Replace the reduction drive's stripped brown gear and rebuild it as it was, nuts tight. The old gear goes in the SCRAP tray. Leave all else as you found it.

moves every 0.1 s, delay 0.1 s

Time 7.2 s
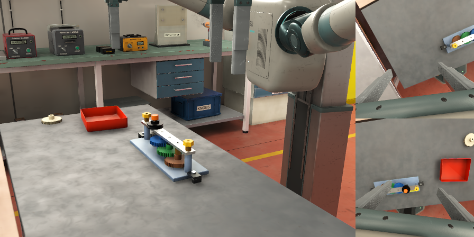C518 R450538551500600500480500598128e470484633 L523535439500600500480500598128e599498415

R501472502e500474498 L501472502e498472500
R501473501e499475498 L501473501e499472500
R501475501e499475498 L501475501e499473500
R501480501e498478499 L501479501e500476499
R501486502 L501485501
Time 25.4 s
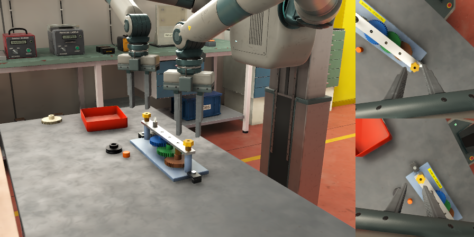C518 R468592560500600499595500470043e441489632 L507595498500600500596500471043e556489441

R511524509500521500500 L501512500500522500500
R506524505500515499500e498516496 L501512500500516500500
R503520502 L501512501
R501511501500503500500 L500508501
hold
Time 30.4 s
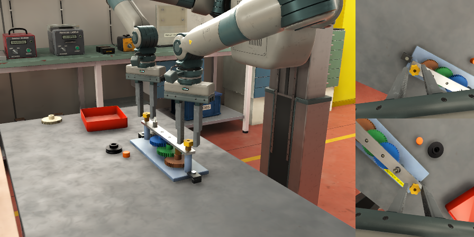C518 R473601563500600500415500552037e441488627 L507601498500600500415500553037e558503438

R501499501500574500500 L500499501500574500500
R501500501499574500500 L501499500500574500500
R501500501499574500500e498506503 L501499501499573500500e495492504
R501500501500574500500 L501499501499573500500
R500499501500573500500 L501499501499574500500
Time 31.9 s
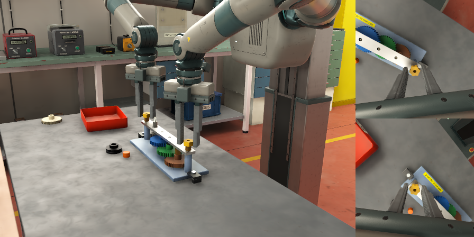C518 R473601563500600500586500448037e440494631 L507601498500600500585500448037e555494441

R501499501500574500500e499507502 L500499501500574500500
R501499501500574500500 L501500501500574500500
R501500501500573500500e499506502 L501499501500573500500
R501500501500568500500 L501499501500568500500e501505499
R501499500500560500500 L501499501500560500500
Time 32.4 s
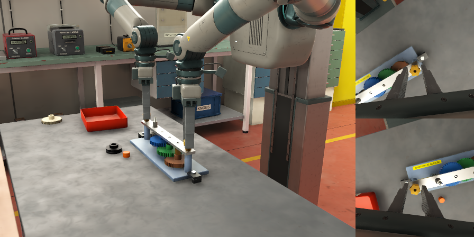C518 R473602563500600500499500400037e439497632 L507601498500600500498500400037e554491442

R501499500500541500500 L501500501500541500500
R501499500500522500500 L501499501500522500500
hold
hold
R500499501
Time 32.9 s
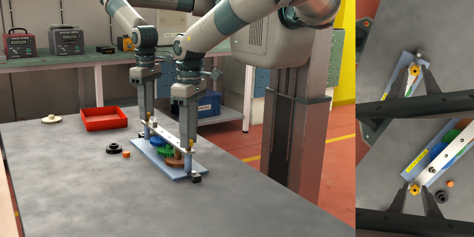C518 R473602563500600500455500411037e439499633 L507601498500600500454500411037e554492441

hold
R500499501500500500463 L500499501500500500463
hold
hold
hold
R501499501500490500500 L501499501500490500500
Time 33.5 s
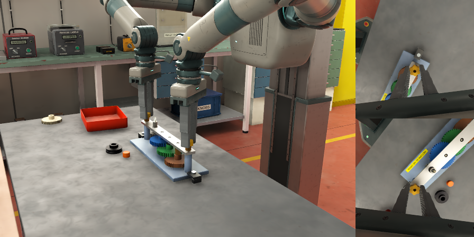C518 R473601563500600500455500411027e439499633 L507601498500600500454500411027e554492441

R501499501500473500500e501496496 L501499501500473500500
R501499501500454500500 L500499501500454500500
R501499501500440500500 L500499501500440500500
R501499501500432500500e501494496 L500499501500432500500
R501499501500428500500 L500499501500428501500
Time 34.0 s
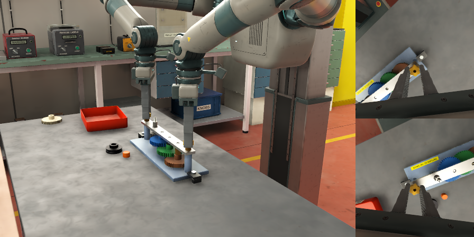C518 R473601563500600500504500400027e439498632 L507601498500600500504500400027e555494441

R501499501500427500500e501493496 L501499501500427501500
R501499501500427500500 L501499501500426501500
R501499501500426500500e501493496 L501499501500426501500e503507498
R501499501500426500500 L501499501500426501500
R501499501499426500500e501493498 L501499501500427501500
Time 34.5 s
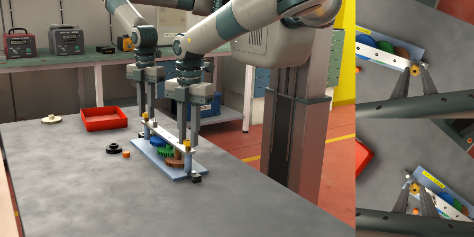C518 R473601563500600500588500453027e440495631 L507601498500600500588500453027e556497440

R501499501499426500500 L501499501500427501500
R501499501499426500500 L501499501500426501500e501508499
R501499501499427500500 L501499501500426501500
R501499501500427500500e501495497 L501499501500426501500
R501499501500426500500 L501499501500426501500e503507498
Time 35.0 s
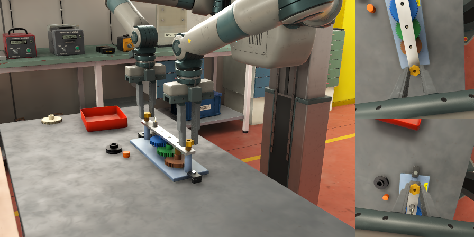C518 R473601563500600500585500552027e440492630 L507601498500600500585500552027e557500439

R501499501500426500500 L501499501500426501500
R501499501500426500500e501495497 L501499502500426501500
R501499501500426500500 L501499502499426501500
R501499501500426500500e501495497 L501499502499427501500
R501499501499426500500 L501499502500427500500e500509500
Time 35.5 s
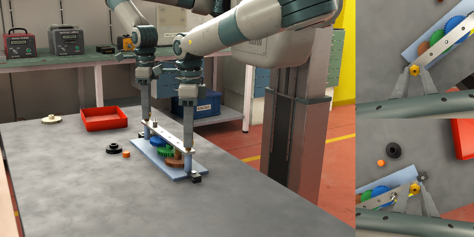C518 R473601563500600500497500600027e441490628 L507601498500600500497500600027e559504438

R501499501499426500500 L501499502500427500500
R501499501500427500500e501496497 L501499502500426500500
R501499501500427500500 L501499502500426500500
R501499501499429500500e502496496 L501499502500429501500e500507500
R501499501500434500500 L501499502500434501500
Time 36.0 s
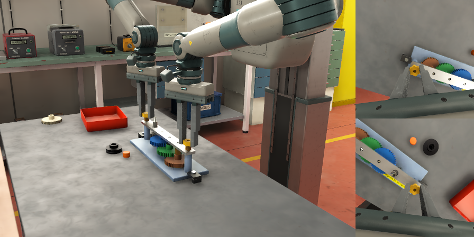C518 R473601563500600500412500548027e441488627 L507601498500600500412500548027e560507437

R501499501500448500500 L501499502500448501500
R501499501500468500500 L501499502500468500500
hold
hold
hold
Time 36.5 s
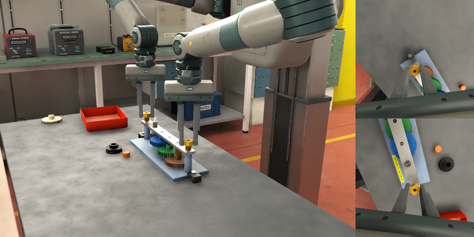C518 R473601563500600500400500494027e442487627 L507601498500600500400500494027e560509437

hold
R501499501500500500510 L501499502500500500510
hold
hold
hold
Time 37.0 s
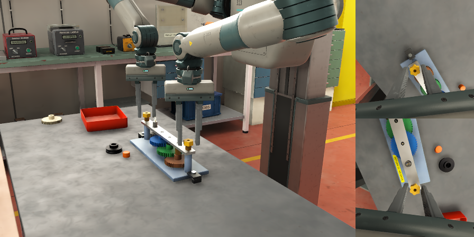C518 R473601563500600500400500493037e442487627 L507601498500600500400500493037e560509437

R500500501500503500500 L500499501500503501500
R500500501500518500500 L500499501500518500500
R500499501499536500500e499503503 L501499501500536500500e498495501
R501499501499553500500 L501499501500553500500
R501499502500564500500e499504502 L501499501500564500500
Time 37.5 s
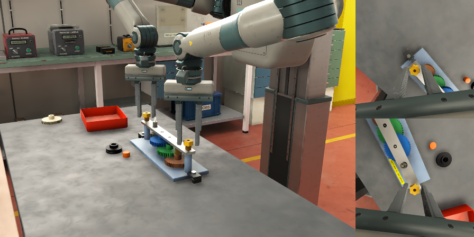C518 R473601563500600500401500517037e442487627 L507601498500600500401500517037e560509437

R501499502500570500500 L500499501500570500500e496491502
R501499501500572500500 L500499500499573500500
R501500501500573500500e498505503 L500499500499573500500
R501500501500574500500 L501499501499574500500
R500500501500574500500e499505503 L501499501500574499500e494492501
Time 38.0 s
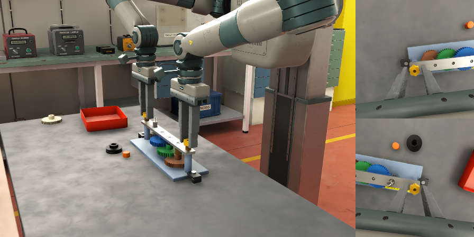C518 R473601563500600500460500592037e441489628 L507601498500600500460500592037e559505438

R500499501499574500500 L501499501500574499500
R500499501499574500500e499505503 L500499501500573500500e495491503
R501499501499574500500 L500499501500573500500
R501499500500573500500 L501499501499574500500
R501499500500573500500e499506502 L501499501499574500500e494493502
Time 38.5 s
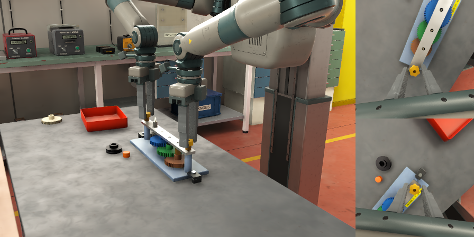C518 R473601563500600500560500580037e441491629 L507601498500600500559500581037e558502438

R501500501500574500500 L501499501499574500500
R501499501500574500500e499505502 L500499501500574500500
R501499501500574500500 L501499501500574500500e495492504
R501499501499574500500 L501499500500573500500
R500499501499574500500e499507503 L501499501499573500500
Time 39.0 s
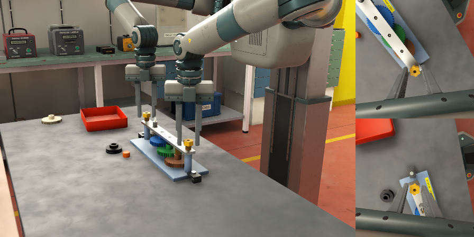C518 R473601563500600500599500489037e440493630 L507601498500600500599500489037e557499439

R500500501500573500500 L501499501499574500500
R501499501500573500500e499507502 L501499501499574500500
R501499501500574500500 L501499501500574499500
R501499501500574500500e499506501 L501500501500573499500e495492504
R501499501500573500500 L500499501500573500500
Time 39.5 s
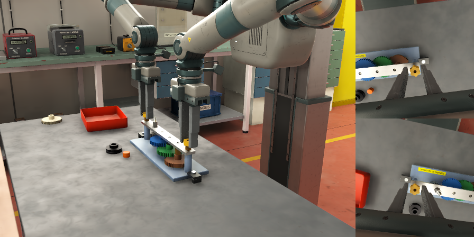C518 R473601563500600500540500408037e440496632 L507601498500600500540500408037e556496440

R501499501500568500500 L500499500500568500500
R501500501500560500500e499506502 L501499500500560500500
R501500500500541500500 L501499501500541500500
R500500501500522500500
L500499501500509500500
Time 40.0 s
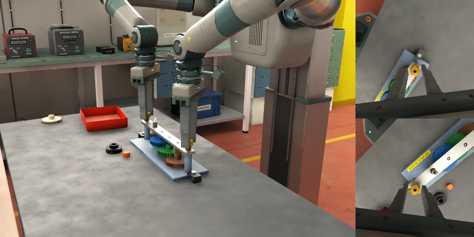C518 R473601563500600500460500408037e439498632 L507601498500600500460500408037e555493441

R501499501
hold
L501499501
R501499501500500500463 L501499501500500500463
hold
hold
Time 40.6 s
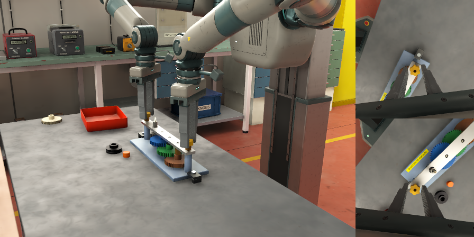C518 R473601563500600500456500410032e439498633 L507601498500600500456500410037e555493441

hold
hold
hold
hold
hold
R500499501500491500500 L501499501500490500500
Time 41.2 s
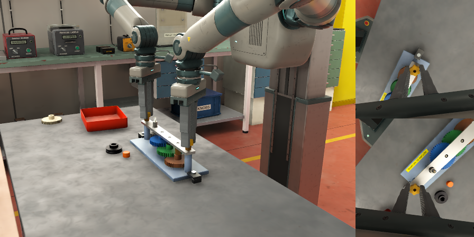C518 R473601563500600500456500410027e439498633 L507601498500600500456500410027e555493441

R500499501500474500500 L501499501500473500500e498501501
R500499501500455500500 L501499501500454500500
R500499501500440500500e501495496 L501499501500440500500
R500499501500432500500 L501499501500432500500
R500499501500428500500e501493497 L501499501500428500500
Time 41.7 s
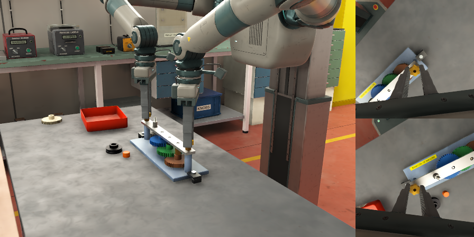C518 R473601563500600500495500400027e439497632 L507601498500600500496500400027e555494441

R500499500500427500500 L501499501500427500500e502507498
R500499500500427500500 L501499501500426501500
R501499500500426500500e501494496 L501499501500426501500
R501499500499426500500 L501499501500426501500
R501499500499426500500e501494496 L501499501500427501500e502508499
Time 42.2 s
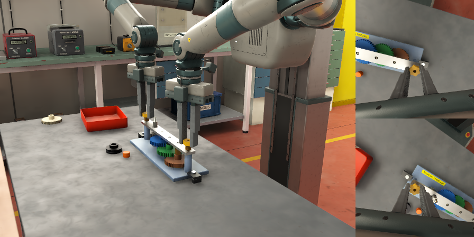C518 R473601563500600500583500444027e440494631 L507601498500600500584500445027e556497440

R501499500499426500500 L501499501500427501500
R501499500499426500500 L501499501500426501500
R501499500499426500500e501496497 L501499501500426501500e502508499
R502499501499426500500 L501499501500426501500
R502499501500426500500 L502499502500426501500
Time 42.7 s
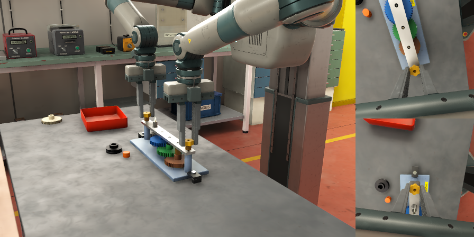C518 R473601563500600500590500544027e440492630 L507601498500600500590500544027e557500439

R502499501500427500500e501495497 L502499502500426501500e502508499
R502499501500427500500 L502499502500426501500
R502499501500426500500e501495497 L502499502500427501500
R502499501500426500500 L501499502500427501500
R502499501500426500500e501496497 L501499502500426501500e500507500
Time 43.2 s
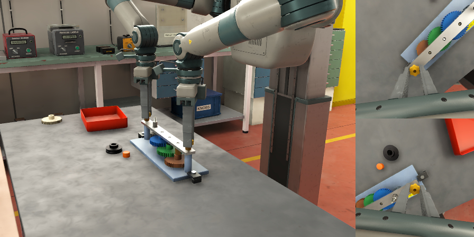C518 R473601563500600500507500600027e441490628 L507601498500600500506500600027e559504438

R501499502500426500500 L501499502500426500500
R501499502500426500500e501495498 L501499502500426500500
R501499502500426500500 L501499502500426501500
R501499502500429500500e500499500 L501499502500429501500e501508500
R501499502500435500500e501497498 L501499502500434501500
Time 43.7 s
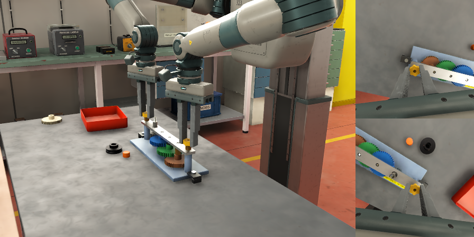C518 R473601563500600500417500556027e441488628 L507601498500600500417500555027e559507437

R501499502500449500500 L501499502500449500500
R501499502500469500500 L501499502500468500500
hold
R501499502500495500500
hold
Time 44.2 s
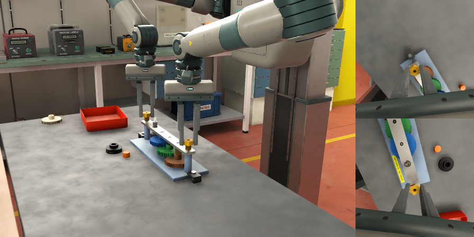C518 R473601563500600500400500494027e442487627 L507601498500600500400500493027e560509437

hold
R501499502500500500510 L501499502500501501510
hold
hold
R500500501500501500500
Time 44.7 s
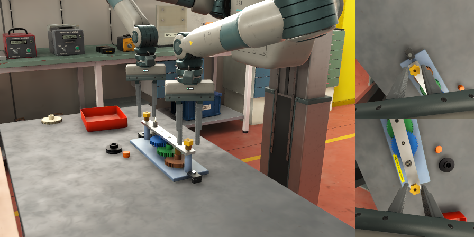C518 R473601563500600500400500492037e442487627 L507601499500600500400500492037e560509437

R500500500500504500500 L501499501500503500500
R500500500500518500500 L501499500500518499500
R501499500500536500500e499502501 L501499500500536499500
R501499500500553500500 L501499500500553500500
R501499501500564500500e499503501 L500499501500564500500e496492502
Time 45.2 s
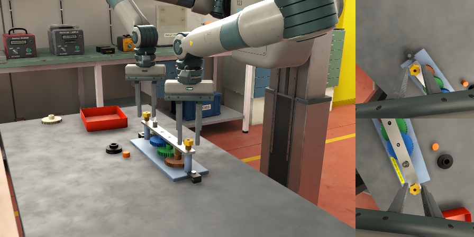C518 R473601563500600500400500509037e442487627 L507601498500600500400500509037e560509437

R501499501500570500500 L500499501499570500500
R501499501500573500500e499505501 L500499501499573500500
R501499501500574500500 L501499501499573500500
R500499501500574500500e499505503 L501499501500573500500e495491501
R500499501500574500500 L501499501500574499500
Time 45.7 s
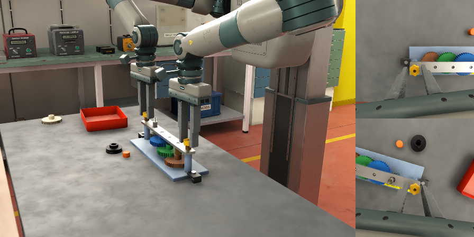C518 R473601563500600500451500587037e441488628 L507601498500600500450500587037e559506438

R500500501500573500500e498505504 L500499501500574499500
R501500501499573500500 L500499501499574500500
R501499501499573500500e499505502 L500499501499574500500e497492502
R501499501500574500500 L501499501500574500500
R501499501500574500500 L501499501500574500500
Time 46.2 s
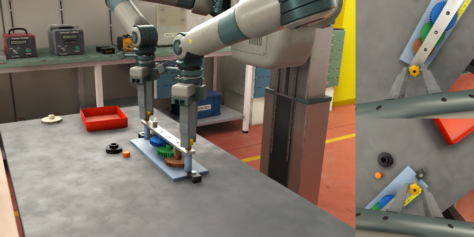C518 R473601563500600500550500586037e441491629 L507601498500600500550500587037e558502438

R501499501500574500500e499506502 L501499500500573499500e496492502
R501499501500574500500 L501499501499573500500
R500499500500574500500e499505501 L500499501499573500500e494490504
R501500501500574500500 L501499501499574500500
R500499501500574500500e499506502 L501499501500574500500
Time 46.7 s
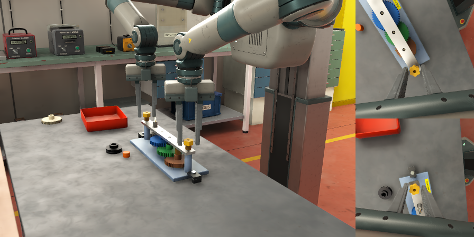C518 R473601563500600500600500500037e440493630 L507601498500600500600500501037e557499439

R501499501500573500500 L501499501500574500500
R501499501500573500500e499506502 L501499501500574499500
R501500501500573500500 L501499501499574500500e495492504
R501500501500574500500 L500499501499574500500
R501499501500573500500e499507502 L500499501500573500500
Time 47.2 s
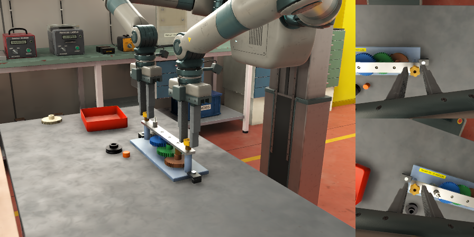C518 R473601563500600500550500413037e440495631 L507601498500600500550500414037e556496440

R501499501500569500500 L500499501500568499500
R500499500500560500500 L501499500500560499500
R501500501500541500500 L501499500500541500500
R501499501500522500500
R501499501 L501499501
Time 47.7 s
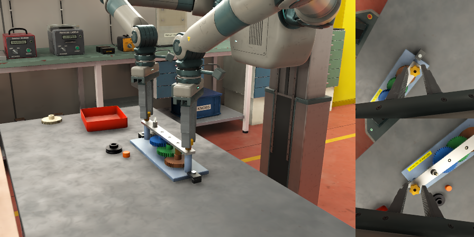C518 R473601563500600500463500407037e439498633 L507601498500600500464500407037e555493441

hold
hold
hold
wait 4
R501499500500500500463 L500499501500500500463
hold
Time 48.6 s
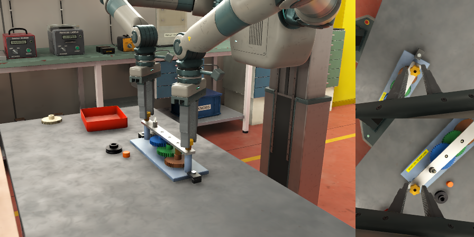C518 R473601563500600500456500410037e439498633 L507601498500600500457500410037e555493441

hold
hold
R501499501500491500500e501497497 L501499502500491500500
R501499501500474500500 L501499502500474500500e498501501
R501499501500455501500 L501499501500456500500
R501499501500441501500 L501499501500441500500
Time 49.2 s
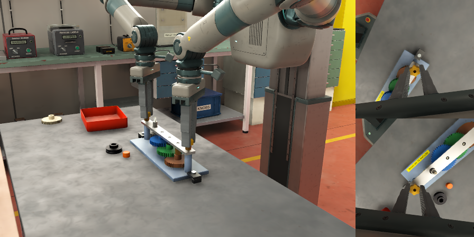C518 R473601563500600500465500406027e439497632 L507601498500600500466500406027e555493441

R501499501500432500500e501495496 L501499501500433501500e502507498
R501499500500428500500 L501499501500428501500
R501499500500427500500e501493496 L501499501500427501500
R501499500499427500500 L501499501500426501500
R501499500499427500500e501494496 L501499501500426501500e502507499
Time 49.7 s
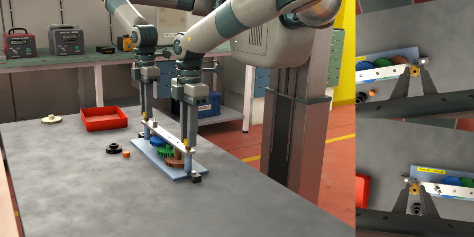C518 R473601563500600500554500416027e440495631 L507601498500600500554500416027e556496440

R501499500499426500500 L501499501500426501500
R501499500499426500500e502494495 L501499501500427501500
R501499500499426500500 L501499501500427501500
R502499500499426500500 L501499501500426501500e502507498
R502499500499426500500 L501499501500426501500
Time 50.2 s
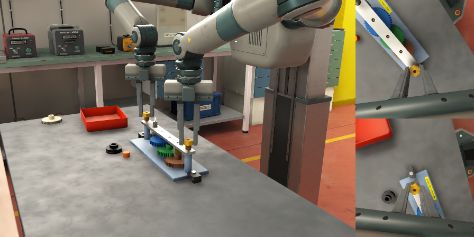C518 R473601563500600500600500504027e440492630 L507601498500600500600500504027e557499439

R502499500500426500500e501496496 L501499501500426501500
R502499500500426500500 L501499501500426501500
R502499500500426500500e501495497 L501499501500426501500e502508499
R502499500500426500500 L501499501500426501500
R502499500500426500500e501496497 L501499501499426501500
